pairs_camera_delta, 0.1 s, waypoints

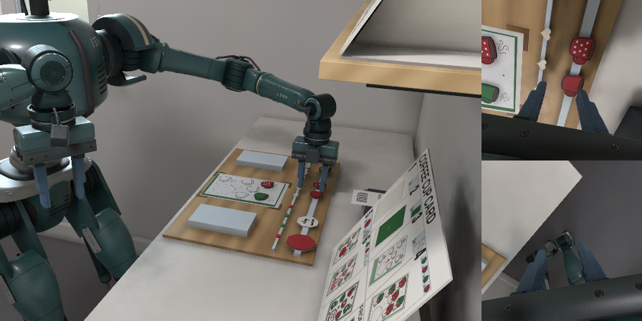R -292 56 780, -4 92 40, -78 22 -59, 45. L 184 62 1236, -4 92 39, 95 16 -27, 46. Base. Camera 588, 3 -92 -39

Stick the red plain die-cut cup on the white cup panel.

R: position x=+0 y=+0 z=+0 rotation rx=+0.5 ry=+0.8 rz=+0.0 | L: position x=+16 y=+8 z=+3 rotation rx=+0.4 ry=-1.0 rz=-1.1 | base forward=+0 left=+0 turn_left=+0.0
